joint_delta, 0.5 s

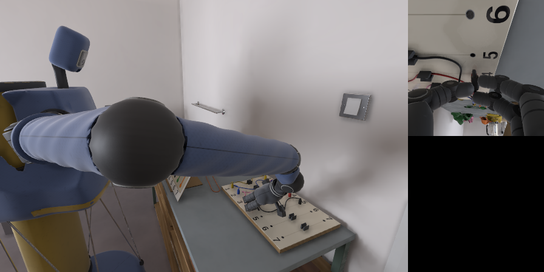R joints 107 48 -124 90 -43 44 -47, 818 -238 58, -12 63 -77, -98 -19 0, 1, tips 0 -15 159, 15 12 160, -15 5 160. Torso joints 562. Base. Camera 519 -889 566, 13 95 -29, 99 -14 -1

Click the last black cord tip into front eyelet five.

R494490491472501544459499t500502499i500498499m500499499 B500500500
